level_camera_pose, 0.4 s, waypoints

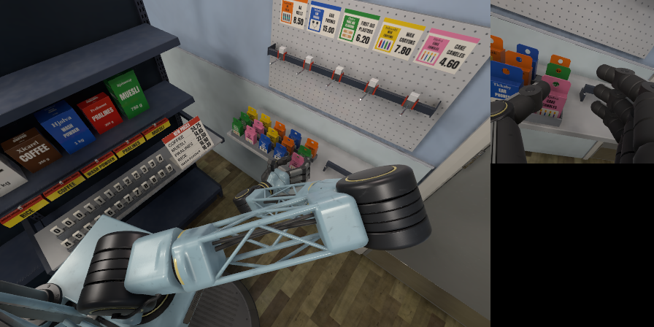R 180 729 574, 70 11 70, 70 -27 -66, 63, tips 0 -44 176, 30 42 178, 0 42 178, -30 42 178. Base. Camera 835, -3 78 62, 100 4 0
R545682394570511570570473434063t500500500i500500500m500500500r500500500 B500500500

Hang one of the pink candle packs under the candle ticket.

R541694397567514573573500432063
